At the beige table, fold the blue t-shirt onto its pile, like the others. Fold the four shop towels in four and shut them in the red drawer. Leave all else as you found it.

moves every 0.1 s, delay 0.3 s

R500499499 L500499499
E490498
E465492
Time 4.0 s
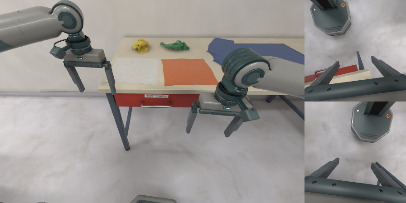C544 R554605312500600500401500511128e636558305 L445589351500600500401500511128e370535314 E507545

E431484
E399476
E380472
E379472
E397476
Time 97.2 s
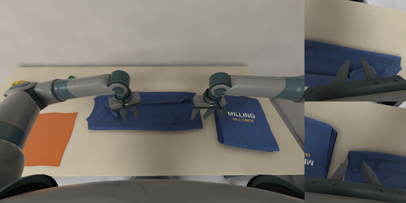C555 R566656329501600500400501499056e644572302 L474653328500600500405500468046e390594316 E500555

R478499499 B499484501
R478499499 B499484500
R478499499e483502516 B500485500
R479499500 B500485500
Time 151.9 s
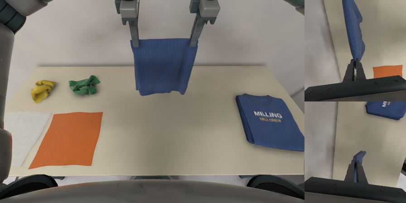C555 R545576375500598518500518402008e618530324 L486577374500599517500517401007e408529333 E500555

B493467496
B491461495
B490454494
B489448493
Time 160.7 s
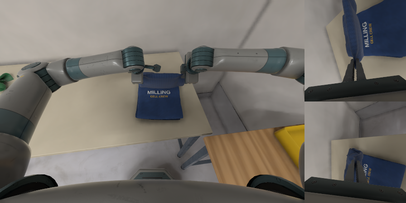C555 R546625378500582557500557418008e627561320 L487625378500582557500557418007e404582329 E500555

R499499499501500500500
hold
hold
hold
hold
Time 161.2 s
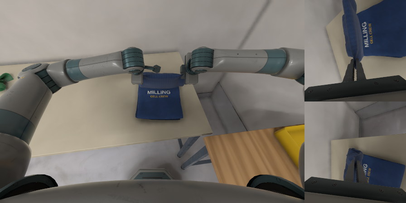C555 R545625378500582557500557418008e627562320 L487625378500582557500557418007e404583328 E500555

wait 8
R500502496 L500502496501500500500
R500505493501500500500 L500505493e501512496
R500510487503500500500 L499511487502500500500e501522492
R499515482504500500500 L499515483504500500500e501531488
R499520476505500500500 L499521477505500500500e501539483
R499524472505499500500 L499524473506499500500e501545479
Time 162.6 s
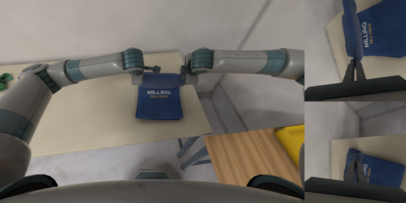C555 R546626377500582558500558418008e628562319 L487626377500582558500558418007e404584328 E500555

R499527469506499500500 L499527469506499500500e501547476
R499529468506500500500 L499528468506499500500e501546474
R499528468506500500500 L499529467506500500500e501544473
R499528467506500500500 L500529467507500500500e501547469
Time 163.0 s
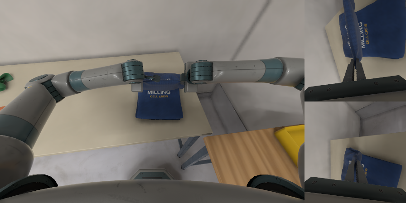C555 R545632372500579561500561421008e629568318 L487632371500579561500561421007e404594324 E500555

R499528467506500500500 L500529467507500500500e502552462
R499529467506500500500 L500529467507500500500e504555455
R499528467507500500500 L499528467507500500500e505556449
R499528467507500500500 L499527467507500500500e504554445
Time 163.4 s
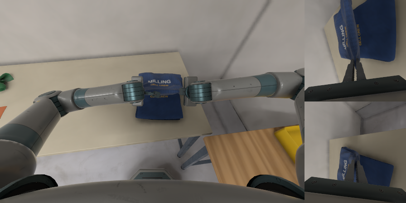C555 R545641362499575566500566425008e629576315 L486641362500576565500565424007e404608316 E500555

R500525469506500500500 L499525469506500500500e504548446
R499522472505500500500 L499522473506499500500e503540450
R500517478504500500500 L499517479e503530459
R499513484503500500500 L499513484504500500500e502521469
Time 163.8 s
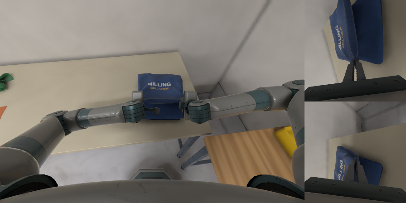C554 R545650353500571571500571429008e628587312 L487650353500571570500570429007e406625301 E500555

R500507490 Le501513480
hold
hold
L499500498
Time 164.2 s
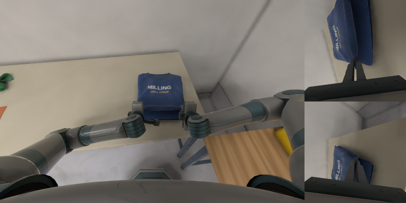C554 R545656346499567574500574433008e628594309 L487656346500568574500574432007e407636288 E500555

hold
R499499499
hold
R499500497 L500500497e502503496
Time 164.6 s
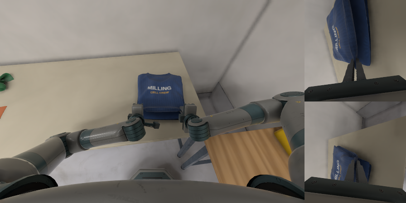C554 R545657344499567574500574433008e627596308 L487657345500567575500575433007e407638285 E500555

R499502495 L500501495e503506491
R499504492 L500503491e504510485
R499505489 L499505488500499500500e504511482
R499507486 L499507486e504512479
R500507485 L499507486e504512478
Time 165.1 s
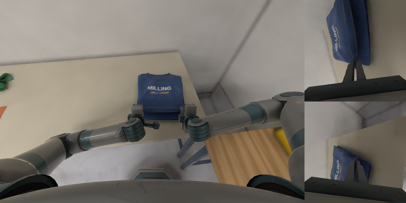C554 R545657344499567574500574433008e627596308 L487657344500567574500574433007e407638284 E500555

R500506487501500499500 L500506487e504512478
R500504490 L500504490e504510481
R499503493 L499503493e503507486
hold
